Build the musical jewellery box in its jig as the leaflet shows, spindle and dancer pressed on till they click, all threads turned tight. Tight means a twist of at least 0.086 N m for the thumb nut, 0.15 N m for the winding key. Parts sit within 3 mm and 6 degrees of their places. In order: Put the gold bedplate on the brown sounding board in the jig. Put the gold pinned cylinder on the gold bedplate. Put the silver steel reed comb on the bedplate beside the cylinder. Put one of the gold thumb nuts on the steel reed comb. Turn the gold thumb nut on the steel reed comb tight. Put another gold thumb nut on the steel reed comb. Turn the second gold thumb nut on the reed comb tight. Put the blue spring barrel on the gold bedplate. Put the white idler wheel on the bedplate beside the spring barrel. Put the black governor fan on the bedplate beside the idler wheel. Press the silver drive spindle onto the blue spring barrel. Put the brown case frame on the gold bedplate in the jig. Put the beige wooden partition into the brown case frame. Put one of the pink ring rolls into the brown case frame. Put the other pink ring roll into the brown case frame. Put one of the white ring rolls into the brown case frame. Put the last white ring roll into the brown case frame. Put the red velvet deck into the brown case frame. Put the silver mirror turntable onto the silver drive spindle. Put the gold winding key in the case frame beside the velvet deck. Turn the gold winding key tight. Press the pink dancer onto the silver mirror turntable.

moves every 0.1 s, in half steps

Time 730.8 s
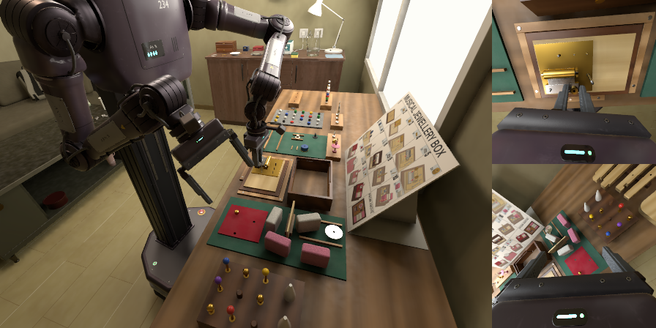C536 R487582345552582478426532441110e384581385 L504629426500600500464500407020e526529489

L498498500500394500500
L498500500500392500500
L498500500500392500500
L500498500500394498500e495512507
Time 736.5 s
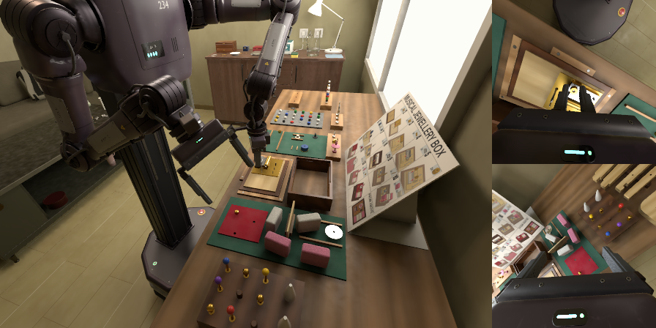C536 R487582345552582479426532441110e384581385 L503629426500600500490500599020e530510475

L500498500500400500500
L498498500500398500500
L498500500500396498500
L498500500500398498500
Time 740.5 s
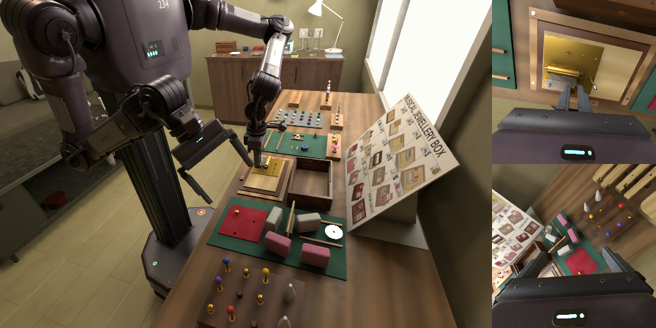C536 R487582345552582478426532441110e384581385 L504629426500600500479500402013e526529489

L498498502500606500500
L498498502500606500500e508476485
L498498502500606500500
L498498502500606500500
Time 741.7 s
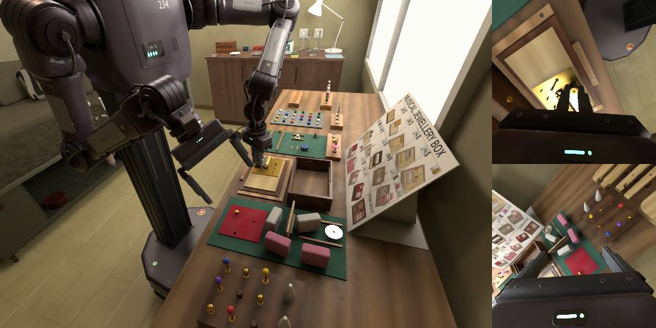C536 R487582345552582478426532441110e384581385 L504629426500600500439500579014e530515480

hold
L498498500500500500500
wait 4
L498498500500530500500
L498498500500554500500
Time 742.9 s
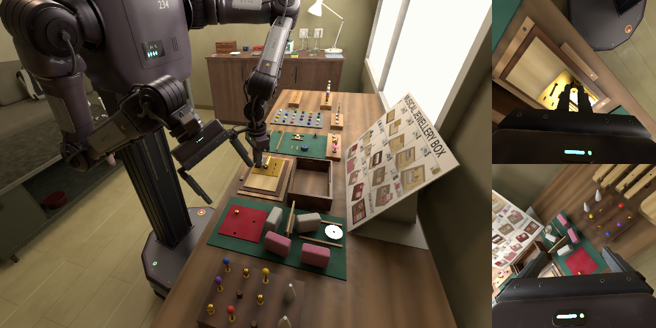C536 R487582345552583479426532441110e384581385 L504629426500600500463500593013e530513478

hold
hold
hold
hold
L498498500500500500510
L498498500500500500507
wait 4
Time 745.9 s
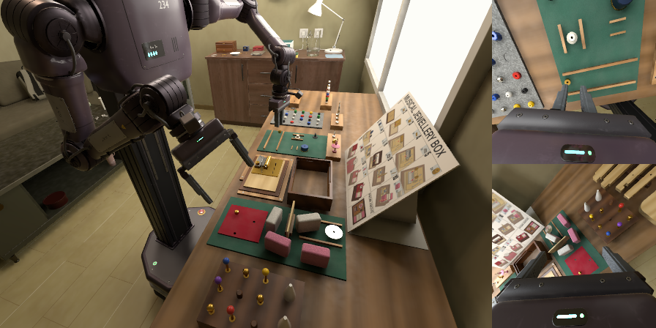C536 R487582346552582478426531441110e384581385 L531624493500600500442500419023e496511543

L506528517500482498500
L503522506502494500500
L498514500
L496506499500500500500
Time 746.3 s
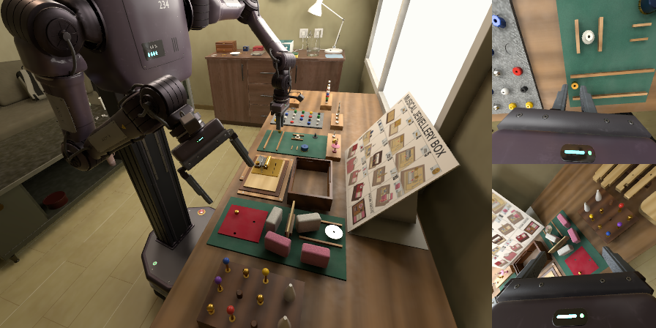C536 R487582346552583478426531441110e384581385 L533630497500600500453500412023e498511541

hold
hold
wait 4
L498498498
hold
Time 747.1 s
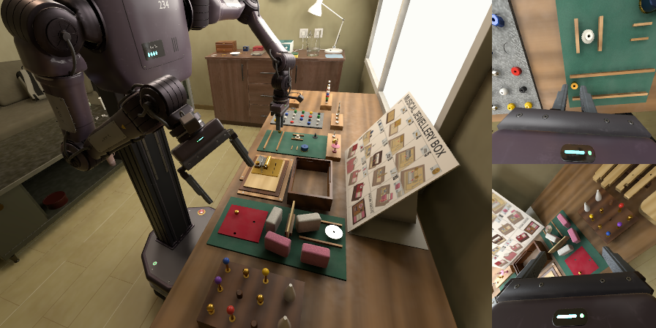C536 R487582346552582478426531441110e384581385 L533631497500600500453500412023e498511541

L498498498
hold
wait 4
L500508498
L500516498
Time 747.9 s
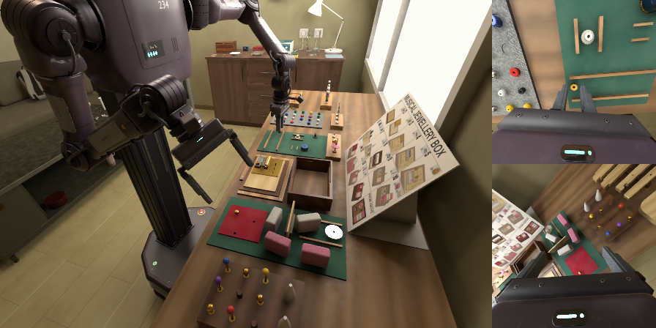C536 R487582346552582478426532441110e384581385 L533632497500600500453500412023e499512541

L498518498
L498516500
L498508500
hold
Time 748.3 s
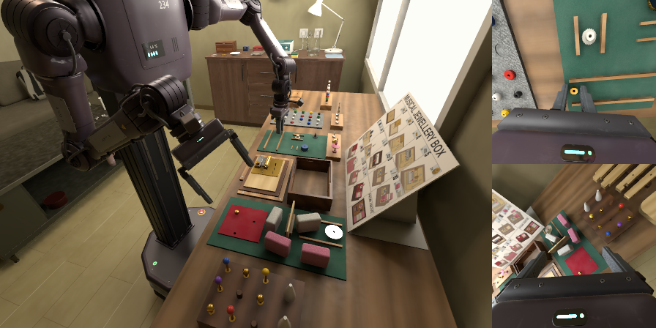C536 R487582346552583478426531441110e384581385 L533635497500600500453500412023e501513539

hold
L498498498500500500492
hold
hold
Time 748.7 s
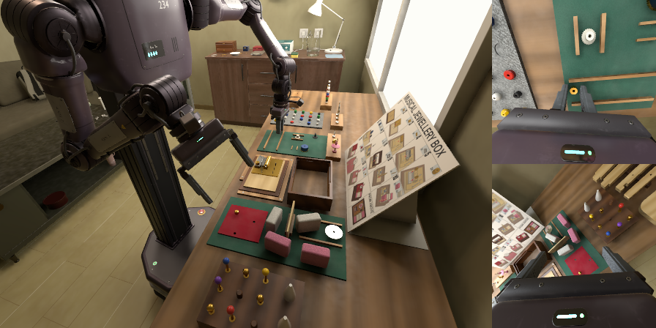C536 R487582346552583478426531441110e384581385 L533635497500600500453500412017e501513539

L498498500
L498498500500500500494
hold
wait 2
L498498500500500498494
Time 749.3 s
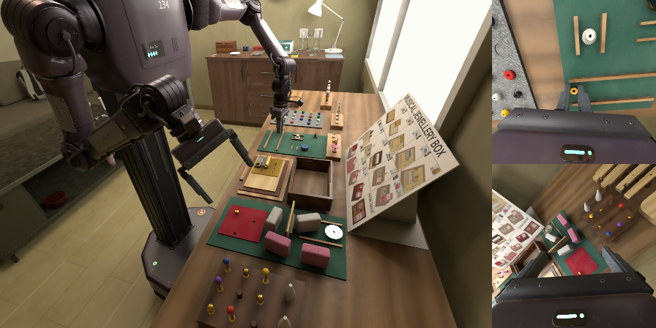C536 R487582346552582478426531441110e384581385 L533635497500600500453500412014e501513539

hold
hold
hold
L498482498
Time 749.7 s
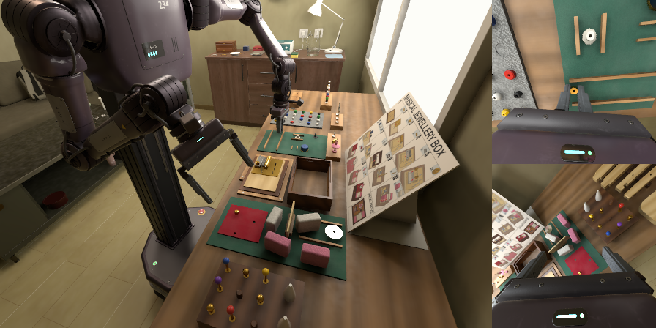C536 R487582346552582478426531441110e384581385 L533635497500600500453500412014e500513539

L496464497
L490446485502494500500
L486438474502484500500
L485450466500462500500
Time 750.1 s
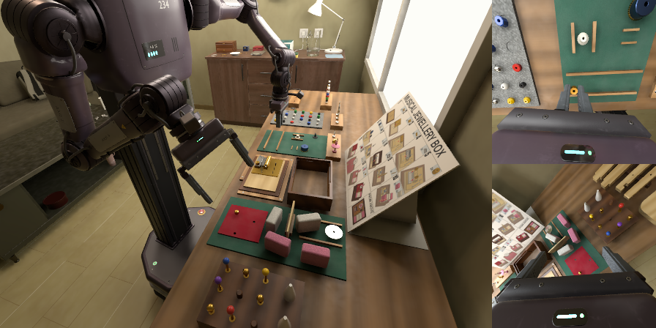C536 R487582346552582478426531441110e384581385 L532626495501600500456500410014e496511542

L481470462500440502500
L480486458500430502500
L480494452500428500500
L475496451500428500500
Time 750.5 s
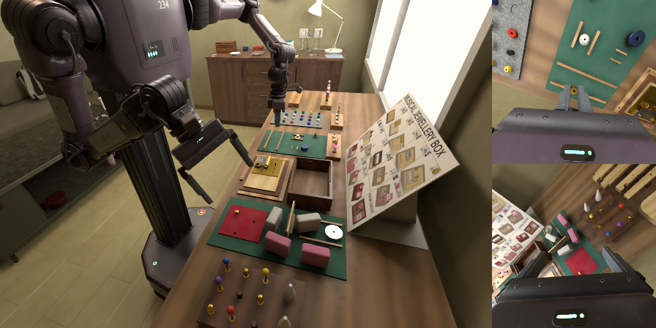C536 R487582346552583478426531441110e384581385 L528621486500600500500500400014e500511540

L473498447500428500500e535502475
L475498447500428498500e534504469
L477498447500428498500e536504467
L473500447500428500500
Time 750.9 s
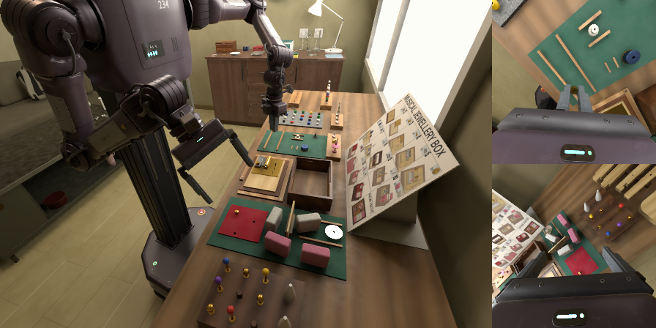C536 R487582346552582478426532441110e384581385 L523620473500600500558500418014e507512534

L475498447498428500500
L475498447498428500500
L475498447500428500500
L475498447500428500500
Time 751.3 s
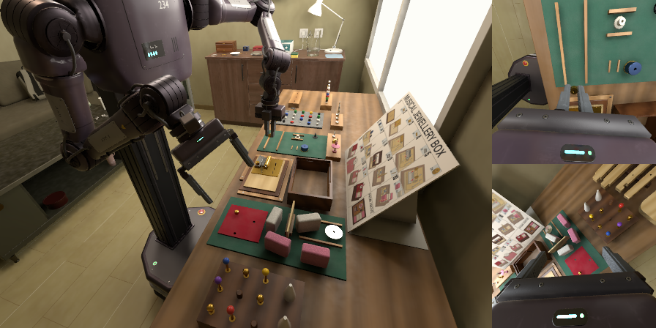C536 R487582346552582478426531441110e384581385 L518620461501600500592499461014e514515526

L475498447500428500500
L475498447500426500500e532512448
L475500447500426500500
L477498447500428500500
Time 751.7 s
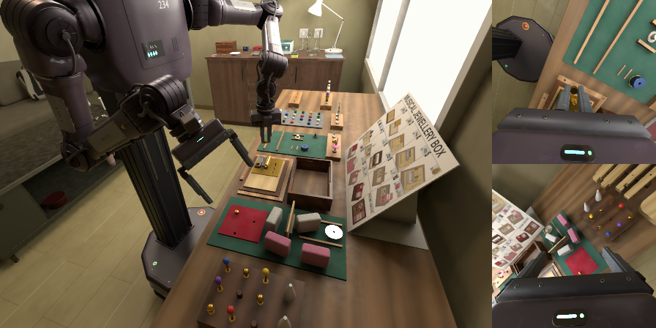C536 R487582346552582478426531441110e384581385 L513620449501600500599499515014e520518515

L475498449500430500500
L478498454498436500500
L481500462498446500500
L486506474500464500500
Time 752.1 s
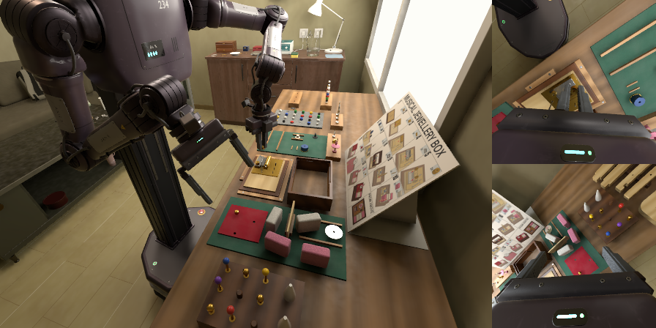C536 R487582345552583478426532441110e384581385 L508621439500600500581500559014e524523505

L492512485500480500500
L497514494
L498514500500498500500
L498510500
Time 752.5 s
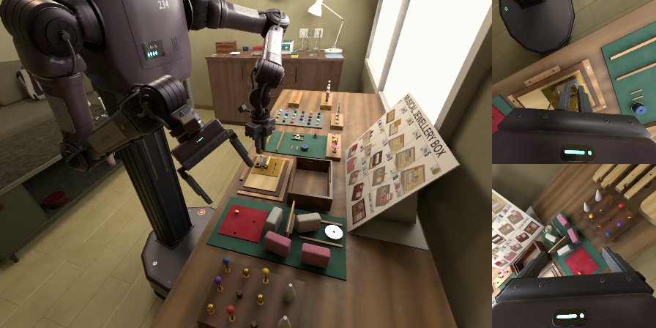C536 R487582346552582478426532441110e384581385 L507624437500600500575500566014e524525503

L498506500e503496494
L498504500
hold
hold
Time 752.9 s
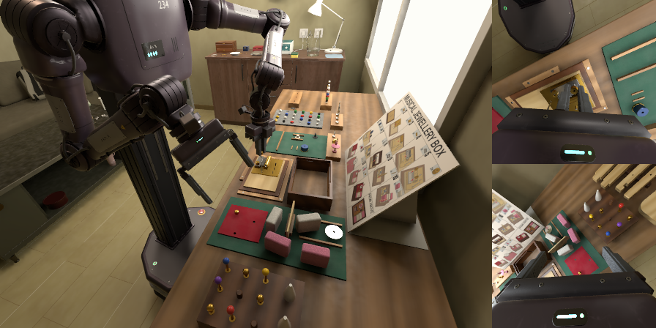C536 R487582346552582478426532441110e384581385 L507625437500600500575500566014e524525502

hold
hold
hold
L496500501
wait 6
L498500502
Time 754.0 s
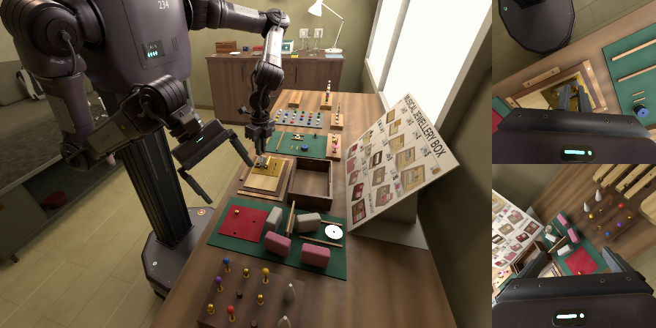C536 R487582346552582478426532441110e384581385 L507625437500600500575500566014e524525502

L498502502
L498504502
L498506502
L498508500
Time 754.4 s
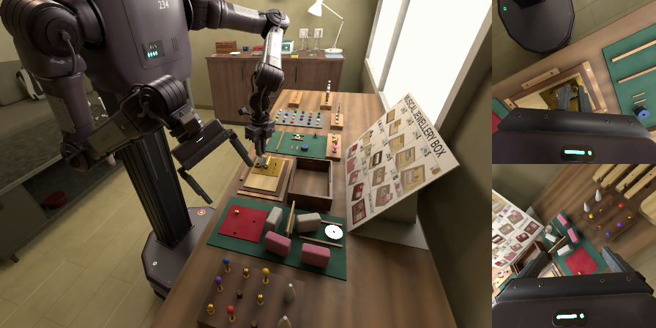C536 R487582346552582478426532441110e384581385 L507626438500600500575500566014e524525502

L500508500
L500506500
L498506500
hold
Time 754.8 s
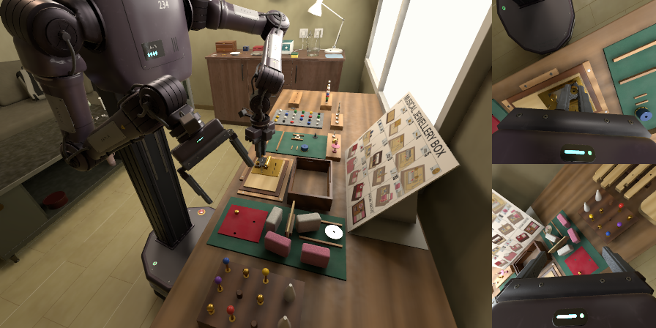C536 R487582346552583478426532441110e384581385 L507628438500600500575500566014e524526502

hold
L498500500500506500500
L498500500500544500500
L498500502500586500500
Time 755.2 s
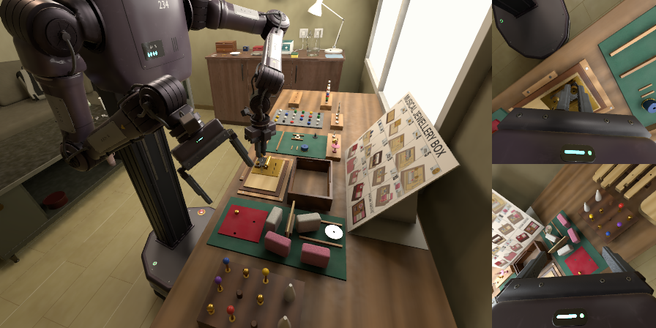C536 R487582346552582478426532441110e384581385 L507628438500600500588500547014e524526502

L500500502500604500500e507484489
L500500502500608500500
L500500500500608498500
L500500500500608498500e508482485
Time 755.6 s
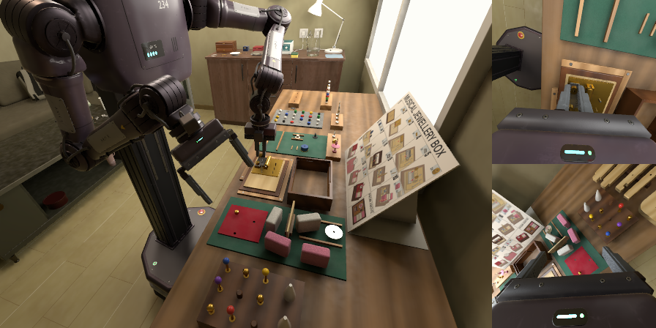C536 R487582345552582478426532441110e384581385 L507628438500600500594500467014e525523500

L500500500500608500500
L500500500502608500500
L500500500500606498500e506482481
L500500500500606498500
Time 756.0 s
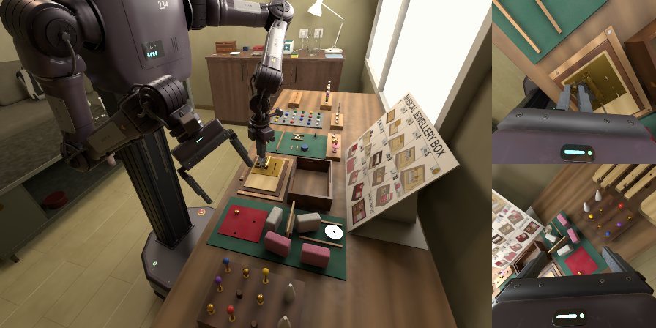C536 R487582345552582478426532441110e384581385 L507628438500600500540500409014e527518497

L500500500500608500500
L500500500500608500500
L500500500500608500500e501496492
L500500500500608498500
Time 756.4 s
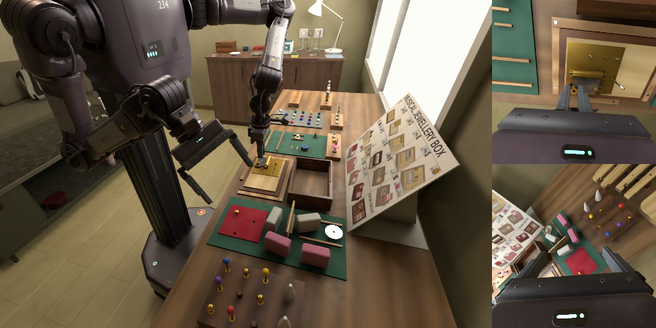C536 R487582345552582478426532441110e384581385 L507628437500600500460500408014e528516495

L500500500500608498500e499502496
L498500500500608500500
L498500500500608500500e499502496
L498498500500608498500
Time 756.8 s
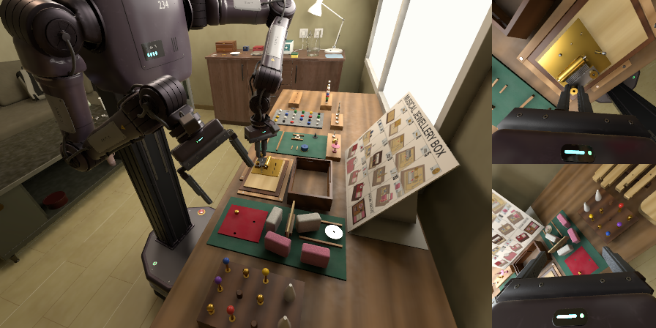C536 R487583345552583479426532441110e384581385 L507628437500600500409500458014e528515494

L498498500500608500500e498506500
L498498500502608500500
L498498500500608500500e502496498
L498498500500608500500e498506502
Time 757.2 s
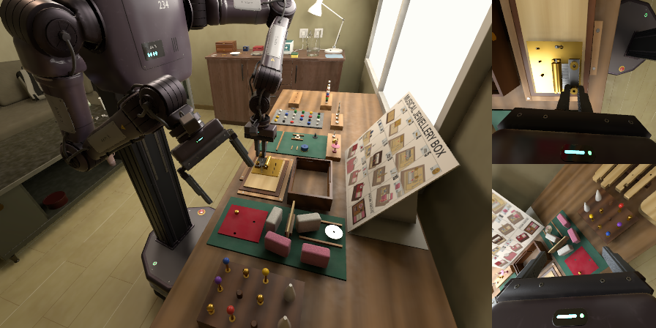C536 R487582345552582478426532441110e384581385 L507628437500600500412500548014e528515494

L498498500500608500500
L498498500500608500500
L498498500500608500500
L498498500500600500510
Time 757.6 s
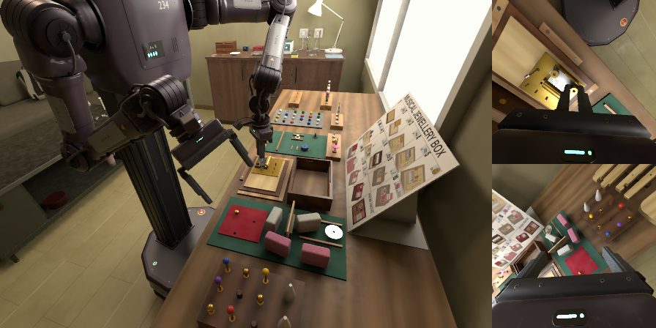C536 R487582346552582478426532441110e384581385 L507628437500600500475500597013e529513492

L498498500500562500507
hold
hold
L498498500500500498500
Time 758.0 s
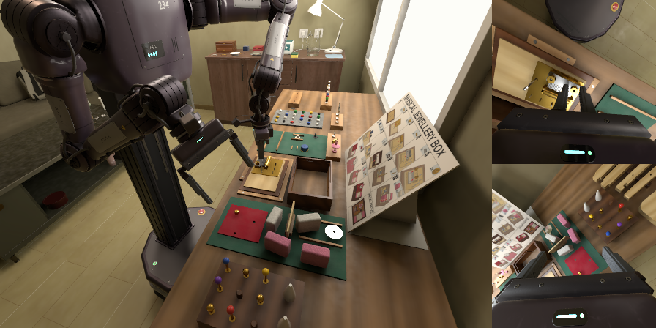C536 R487582346552582478426532441110e384581385 L507628437500600500492500600020e529511491

hold
hold
hold
L498500500500454500500e500504502
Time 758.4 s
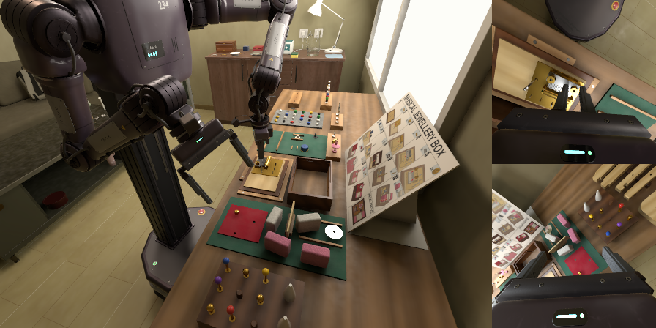C536 R487582345552582478426532441110e384581385 L507628437501600500492500600020e529511491

L498500500500408500500
L498500500500394500500
L498500502500394500500
L498498502500394500500
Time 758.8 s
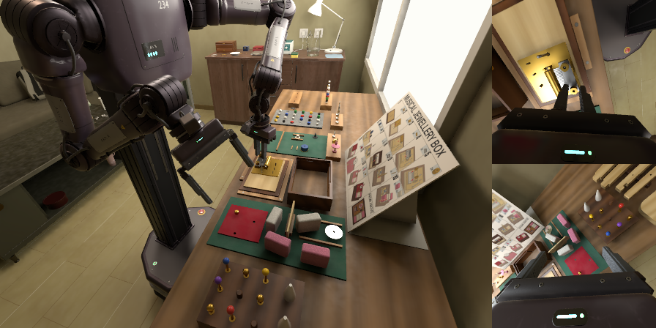C536 R487582346552582478426532441110e384581385 L507628437500600500420500560020e528516494

L498498500500392500500
L498500500500392500500e495516511
L500500500500394498500
L500498500500394498500
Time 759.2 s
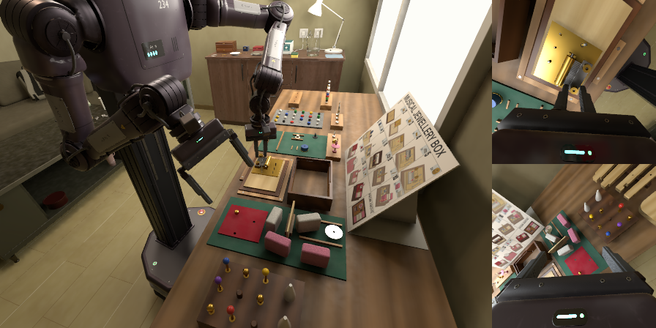C536 R487582346552582478426532441110e384581385 L507628438500600500400500492020e527520497

L498498500498392500500
L498500500500392500500
L498500500500394500500e495516505
L498498500500394498500
